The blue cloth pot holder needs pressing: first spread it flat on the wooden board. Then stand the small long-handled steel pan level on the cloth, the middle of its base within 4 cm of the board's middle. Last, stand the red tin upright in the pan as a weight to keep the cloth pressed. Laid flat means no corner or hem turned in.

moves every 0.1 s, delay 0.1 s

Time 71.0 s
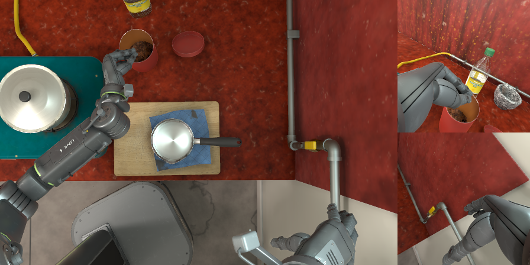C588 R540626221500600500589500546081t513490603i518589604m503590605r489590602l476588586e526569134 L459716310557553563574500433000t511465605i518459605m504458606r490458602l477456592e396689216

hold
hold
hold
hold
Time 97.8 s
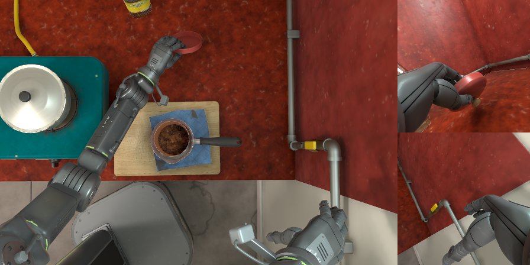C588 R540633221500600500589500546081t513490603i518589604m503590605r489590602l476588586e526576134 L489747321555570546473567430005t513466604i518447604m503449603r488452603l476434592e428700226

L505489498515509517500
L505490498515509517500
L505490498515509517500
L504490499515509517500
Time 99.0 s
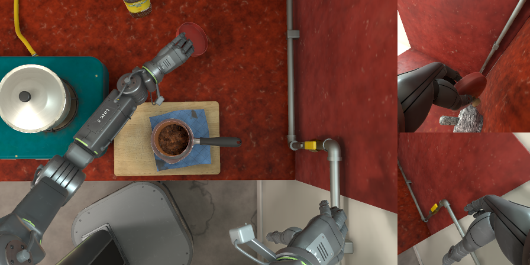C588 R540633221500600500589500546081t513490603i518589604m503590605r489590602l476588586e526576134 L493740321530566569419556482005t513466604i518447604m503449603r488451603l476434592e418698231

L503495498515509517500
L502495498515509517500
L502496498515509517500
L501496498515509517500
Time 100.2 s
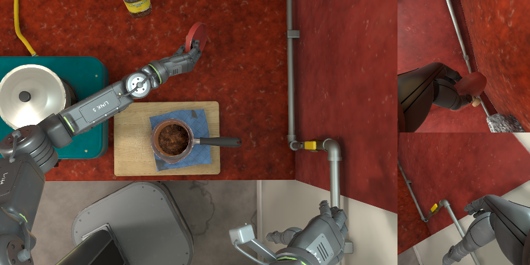C588 R540633221500600500589500546081t513490603i518589604m503590605r489590602l476588586e526576134 L494737321523541588403499526005t513466604i518447604m503449603r488451603l476434592e406685251

L498501499514510517500
L498502499514510518500
L497503499513511518500
L497503500513511517500
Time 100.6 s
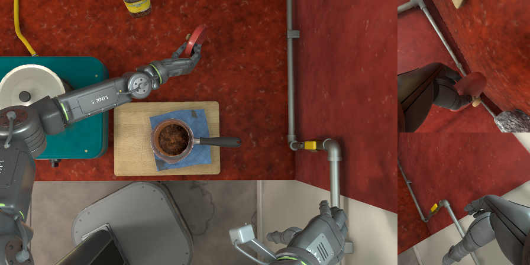C588 R540633221500600500589500546081t513490603i518589604m503590605r489590602l476588586e526576134 L494738321528530591411472536005t513466604i518447604m503449603r488451603l476434592e407676260

L496504499513511517500
L496504499514510517500
L496505499514510518500
L497505500514511518500
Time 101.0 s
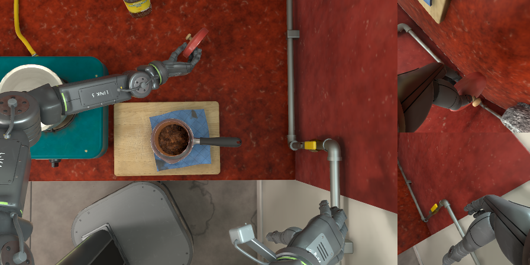C588 R540633221500600500589500546081t513490603i518589604m503590605r489590602l476588586e526576134 L493739321533522592422453540005t513466604i518447604m503449603r488451603l476434592e408671265

L497506500514511517500
L496506500514511517500
L496506499514510517500
L496506499514510518500
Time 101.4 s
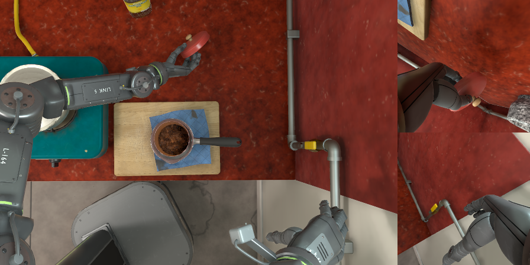C588 R540633221500600500589500546081t513490603i518589604m503590605r489590602l476588586e526576134 L492742321541515590438432539005t513466604i518447604m503449603r488451603l476434592e411667267

L495507499514510518500
L495507500514510517500
L495508500513511517500
L495508500513511517500
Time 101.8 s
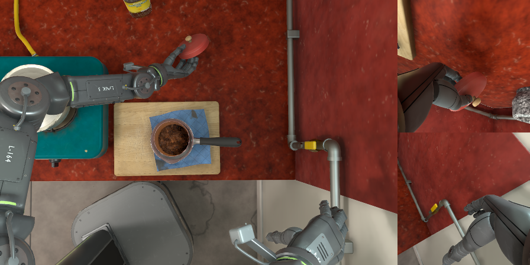C588 R540633221500600500589500546081t513490603i518589604m503590605r489590602l476588586e526576134 L491744321549509587458415533005t513466604i518447604m503449603r488452603l476434592e415665269

L495508499514510518500
L496508499514510518500
L496508499514510517500
L495508500514511517500
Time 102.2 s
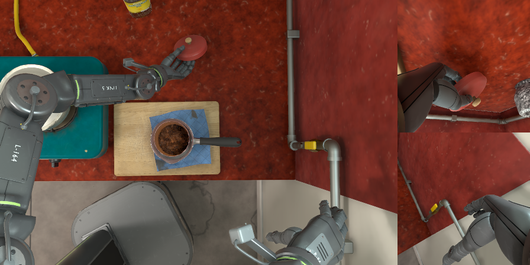C588 R540633221500600500589500546081t513490603i518589604m503590605r489590602l476588586e526576134 L490747321558507581480405522005t513466604i518447604m503449603r488452603l476434592e418664270

L495508500513510517500
L496507499511509515500
L497505500509507511500
L497507499506504507500
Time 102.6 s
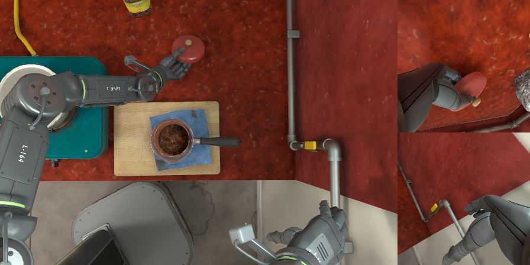C588 R540633221500600500589500546081t513490603i518589604m503590605r489590602l476588586e526576134 L489750321566507575500400509005t513466604i518447604m503449603r488452603l476434592e421664270

L498509499
L499509499
L500508499
L499505499
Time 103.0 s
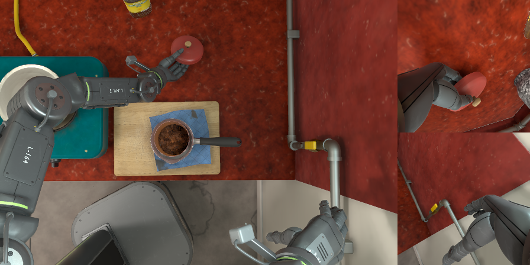C588 R540633221500600500589500546081t513490603i518589604m503590605r489590602l476588586e526576134 L489753321567507574505400505005t513466604i518447604m503449603r488452603l476434592e423667269

L499503498
L499501499
hold
hold
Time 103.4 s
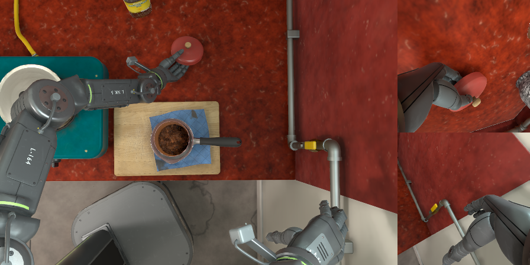C588 R540633221500600500589500546081t513490603i518589604m503590605r489590602l476588586e526576134 L489755321567507574505400505005t513466604i518447604m503449603r488452603l476434592e424668268

hold
L500499499498500502500t500492497i500504499m500503499r500501500
L501499499496500504500t500501500i500501500m500501500r500501500
L501499500494500505500i500499500m500499500r500499500l500499500
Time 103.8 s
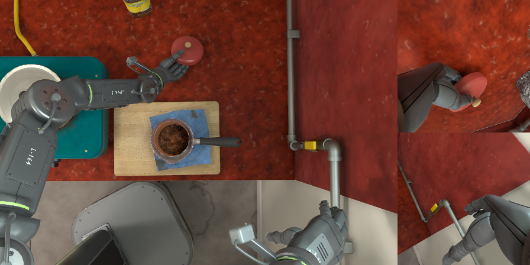C588 R540633221500600500589500546081t513490603i518589604m503590605r489590602l476588586e526576134 L489755321567509574506400506006t513466604i519446605m502449603r487451604l476434592e424667269

L501499500494500506500t500501500i500498500m500498500r500498500l500498500
L501500501494500506500t500501500i500497500m500497500r500497500l500497500
L501500501494500506500t500503500i500497500m500497500r500497499
L501500500493500506500t499513500i500491500m500491501r500490499l500492500
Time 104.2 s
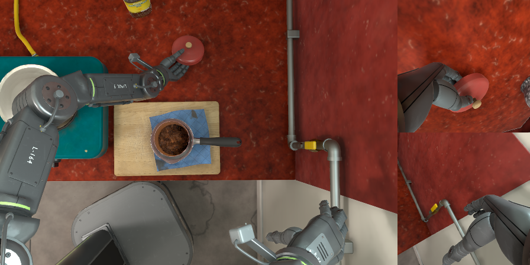C588 R540633221500600500589500546081t513490603i518589604m503590605r489590602l476588586e526576134 L489756321566519573513402514012t513469604i519443605m502446603r487448604l476431592e427664271

L500500499493500506500t499519500i500486501m500485502r499482499l500491499
L500500499493500506500t499522500i499482501m501481502r501484499l501490497
L500500499494500506500t500521500i499482500m501480501r501482499l500489495
L499500499494500506500t500516499i499484499m501479500r502489500l500485492
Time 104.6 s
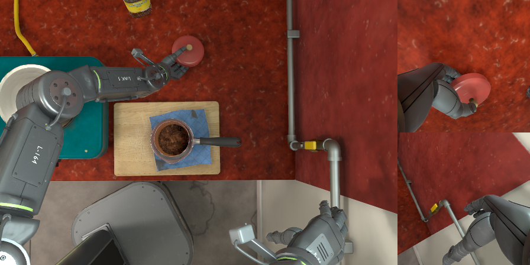C588 R540633220500600500589500546081t513490603i518589604m503590605r489590602l476588586e526576134 L490756322565528571519404521046t512489605i518427606m503434606r488432603l476422591e432659272

L499500499494500506500t500510500m501479499r501489500l500490495
L497500497493500506500i499489499m501476497l501494496
L496501495493500507500i500487497m501474496l501495497
L494501493493500507500i500486496m501474495
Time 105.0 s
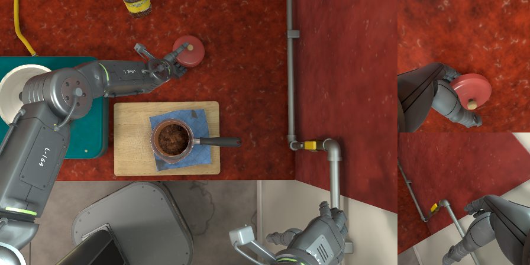C588 R540633220500600500589500546081t513490603i518589604m503590605r489590602l476588586e526576134 L490755322563537569524407528066t512502605i517421607m504425606r489419603l476413586e438654274

L494500494494500507500i500485495m500474494l500501500e521485500
L493499495494500507500i500485495m500475493l500503502e516488500
L493500495494500507500i500486495m500477493l500503502e512492500
L493501495494500507500i501487495e508493499
